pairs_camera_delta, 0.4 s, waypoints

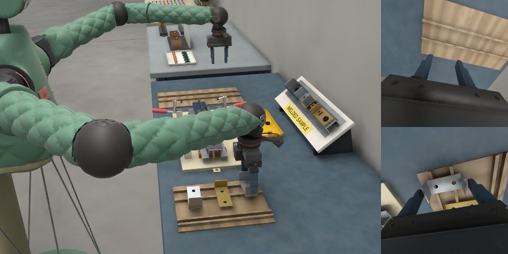R 179 160 1275, 4 90 43, 11 42 -90, 101. L 139 -317 1993, 5 90 43, -99 9 -8, 52. Base. Camera 748, -4 -90 -43

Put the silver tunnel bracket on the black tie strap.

R: position x=+0 y=+0 z=+0 rotation rx=+0.0 ry=-0.5 rz=+0.1 grip=-40 | L: position x=+0 y=+0 z=+0 rotation rx=+0.3 ry=-0.3 rz=+0.5 | base forward=+0 left=+0 turn_left=+0.0
